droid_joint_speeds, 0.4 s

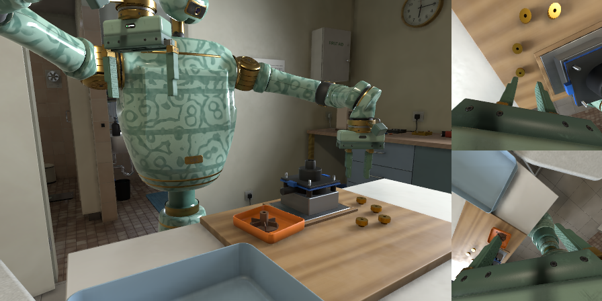R joints 116 45 -92 112 -112 119 -113, 413 -190 337, 0 0 -100, -64 -77 0, 110. L joints 59 65 -62 102 109 -106 30, 439 380 109, -1 0 -100, -60 -80 1, 36. Torso joints 378. Base. Camera 946 -285 309, -88 44 -17, 45 89 -2

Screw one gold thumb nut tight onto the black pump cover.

[0.00, 0.00, 0.00, 0.00, 0.00, 0.00, 0.00, 0.00, -0.16, -0.05, -0.03, -0.24, -0.22, 0.29, 0.33, 0.67, 0.000, 0.000, 0.000, 0.000]
